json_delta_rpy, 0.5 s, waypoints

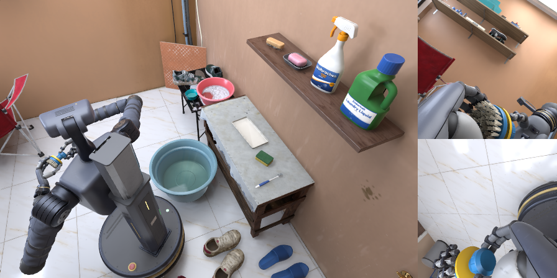R 469 -71 729, 1 100 -1, 1 -1 -100, 37, tips 15 21 124, 24 73 125, 7 73 126, -10 43 56, -22 42 51. L 469 -8 730, 0 -100 0, -91 1 -42, 59, tips 16 -10 125, 21 -84 125, 4 -84 125, -12 -78 122, -27 -80 110. Base. Camera -660 338 1847, 29 -59 -76, -90 -43 -1

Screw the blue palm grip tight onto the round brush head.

{"right": {"position": {"x": -0.4, "y": 0.8, "z": 1.0}, "rotation": {"roll": 0.8, "pitch": 62.6, "yaw": 0.7}, "grip": 0.23, "thumb": {"thumb_x": 2.0, "thumb_y": 18.0, "thumb_z": -4.0}, "index": {"index_x": -1.2, "index_y": -10.5, "index_z": -2.3}, "middle": {"middle_x": 0.0, "middle_y": -9.3, "middle_z": -3.2}, "ring": {"ring_x": -0.5, "ring_y": -0.4, "ring_z": 0.2}, "little": {"little_x": 0.6, "little_y": -0.7, "little_z": 0.3}}, "left": {"position": {"x": 0.0, "y": -0.4, "z": -1.5}, "rotation": {"roll": -0.1, "pitch": -63.2, "yaw": 0.1}, "grip": 0.43, "thumb": {"thumb_x": -1.0, "thumb_y": -23.9, "thumb_z": -4.0}, "index": {"index_x": 0.3, "index_y": 11.9, "index_z": -1.3}, "middle": {"middle_x": 1.0, "middle_y": 9.3, "middle_z": -1.9}, "ring": {"ring_x": 0.0, "ring_y": -0.1, "ring_z": 0.0}, "little": {"little_x": 0.1, "little_y": 0.2, "little_z": 0.0}}, "base": {"forward": -0.1, "left": 0.0, "turn_left": 0.0}}
